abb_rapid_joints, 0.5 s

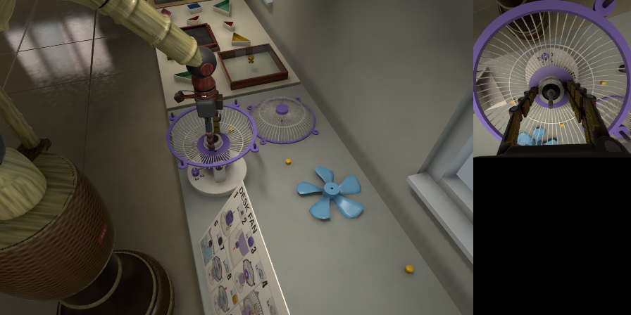R joints -32 20 28 92 0 39 28, 514 305 951, 0 0 -100, -8 100 0, 69. Torso joints 266. Base. Camera 695 -426 1684, -9 66 -75, 99 9 -5
MoveAbsJ [-32.2,20.2,28.0,92.4,-0.4,39.1,27.9], vmax, fine, tool0;
g_MoveTo 69.3;
Set_torso [265.8];
Set_base [0.0,0.0,0.0];

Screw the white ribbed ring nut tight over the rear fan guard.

MoveAbsJ [-32.1,20.2,28.0,92.4,-0.2,39.2,25.8], vmax, fine, tool0;
g_MoveTo 43.4;
